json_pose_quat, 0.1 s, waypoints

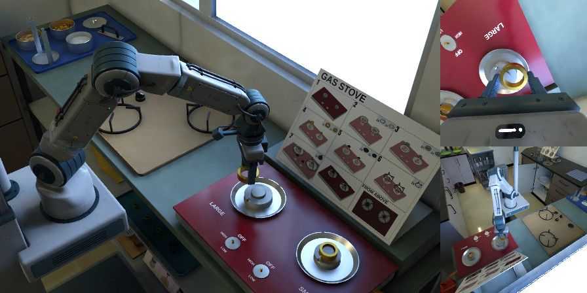R 477 -285 151, 0 1 -100, 44 90 0, 59. Base. Camera -189 -1023 1114, 46 60 -66, 79 -61 0
{"arm": {"position": [0.477, -0.285, 0.151], "rotation": [0.003, -0.228, -0.974, -0.003], "gripper": 0.059}, "base": [0.000, 0.000, 0.000]}

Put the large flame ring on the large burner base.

{"arm": {"position": [0.485, -0.325, 0.139], "rotation": [0.000, -0.226, -0.974, -0.001], "gripper": 0.047}}
